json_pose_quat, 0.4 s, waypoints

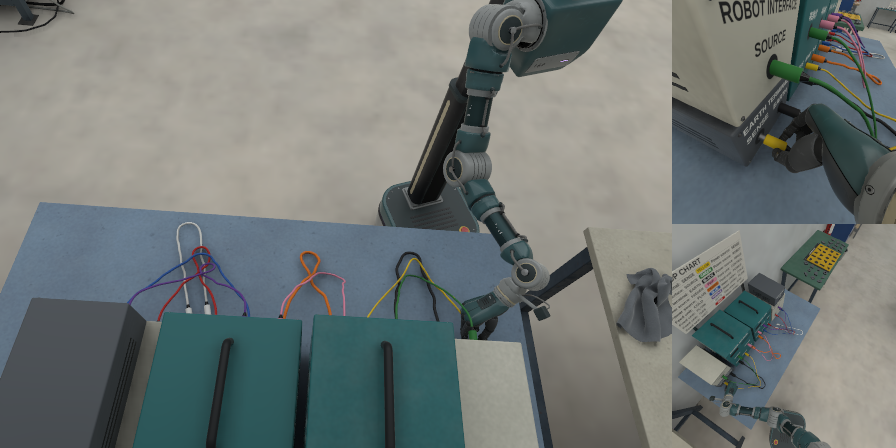R 661 -366 42, 48 -14 -87, -23 -97 2, 4, tips 17 34 124, 15 62 125, 7 45 63, -10 43 56, -22 42 51. Base. Camera 788 -855 1108, -44 22 -87, 31 95 8
{"arm": {"position": [0.661, -0.366, 0.042], "rotation": [0.042, 0.960, -0.110, 0.255], "gripper": 0.004, "thumb": [0.017, 0.034, 0.124], "index": [0.015, 0.062, 0.125], "middle": [0.007, 0.045, 0.063], "ring": [-0.010, 0.043, 0.056], "little": [-0.022, 0.042, 0.051]}, "base": [0.000, 0.000, 0.000]}

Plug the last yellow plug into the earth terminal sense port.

{"arm": {"position": [0.665, -0.367, 0.042], "gripper": 0.000, "thumb": [0.018, 0.052, 0.118], "index": [0.018, 0.044, 0.119], "middle": [0.007, 0.045, 0.062], "little": [-0.021, 0.042, 0.051]}}
